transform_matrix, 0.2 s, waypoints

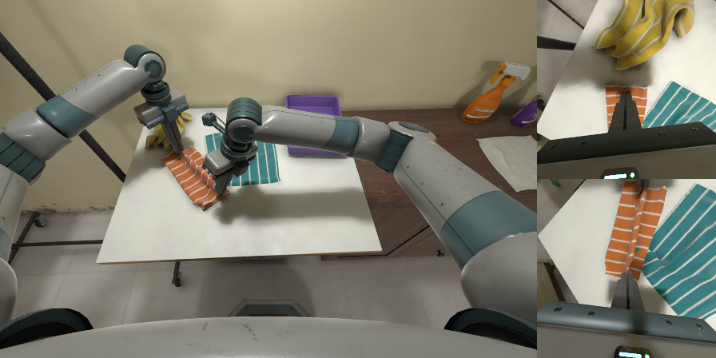R 477 137 874, -4 34 -94, 70 -66 -27, 2. L 626 287 878, -12 -1 -99, 75 -65 -9, 2. Base. Head 0 56. Camera 128 1 1445, 56 0 -83, 0 -100 0
right matrix: 0.711 0.702 -0.037 0.477 0.670 -0.660 0.339 0.137 0.214 -0.266 -0.940 0.874; gripper: 0.002
left matrix: 0.647 0.753 -0.119 0.626 0.758 -0.652 -0.007 0.287 -0.083 -0.086 -0.993 0.878; gripper: 0.002
base: 0.000 0.000 0.000
head: 0.000 0.977

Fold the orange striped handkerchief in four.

right matrix: 0.718 0.693 -0.065 0.487 0.664 -0.654 0.363 0.127 0.209 -0.304 -0.930 0.855; gripper: 0.000
left matrix: 0.585 0.801 -0.128 0.636 0.806 -0.592 -0.022 0.278 -0.093 -0.091 -0.991 0.860; gripper: 0.000
head: 0.003 0.975
